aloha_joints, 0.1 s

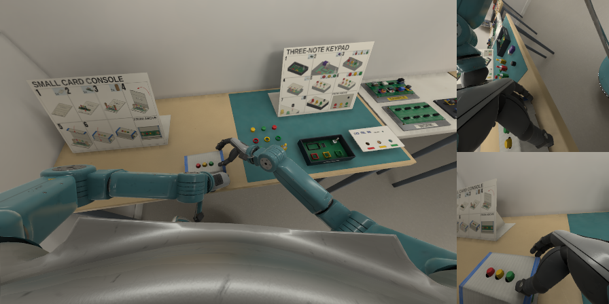R joints 19 17 -45 98 37 -41 48, 417 52 63, -17 75 -64, 98 17 -6, 63, tips 15 8 125, 21 85 125, 4 86 125. L joints 42 33 -89 124 10 -75 24, 310 68 24, 21 32 -92, -47 86 19, 55, tips 15 1 125, 16 -94 125, 6 -44 75. Torso joints 361. Base. Camera 118 3 601, 51 3 -86, 5 -100 0
[0.739, 0.580, -1.558, 2.161, 0.173, -1.313, 0.411, 0.57, 0.015, 0.001, 0.125, 0.016, -0.094, 0.125, 0.006, -0.044, 0.075, 0.337, 0.304, -0.780, 1.713, 0.651, -0.710, 0.839, 0.65, 0.015, 0.008, 0.125, 0.021, 0.085, 0.125, 0.004, 0.086, 0.125, 0.361, 0.000, 0.000, 0.000]

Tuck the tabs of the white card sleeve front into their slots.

[0.747, 0.582, -1.550, 2.153, 0.185, -1.306, 0.406, 0.58, 0.015, 0.001, 0.125, 0.015, -0.094, 0.125, 0.006, -0.044, 0.075, 0.336, 0.304, -0.779, 1.714, 0.650, -0.711, 0.840, 0.64, 0.015, 0.008, 0.125, 0.021, 0.086, 0.125, 0.004, 0.083, 0.125, 0.361, 0.000, 0.000, 0.000]
